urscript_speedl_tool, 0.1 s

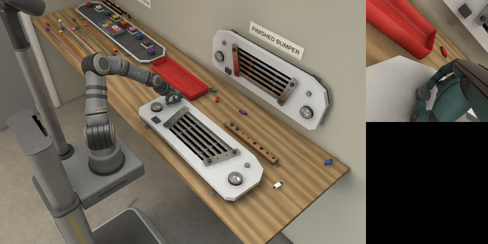R -48 1111 1258, 0 100 0, 92 0 40, 13, tips 15 22 91, 15 56 92, 5 38 52. Base. Camera 1162, 0 70 71, 100 0 0

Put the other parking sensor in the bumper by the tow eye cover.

speedl(in_tool([0.016, 0.041, -0.022, 0.00, 0.00, 0.00]), a=5)
rq_move(204)
set_thumb([0.000, 0.000, 0.000])
set_index([0.000, 0.015, -0.001])
set_middle([0.000, 0.000, 0.000])
set_base([0.000, 0.000, 0.00])
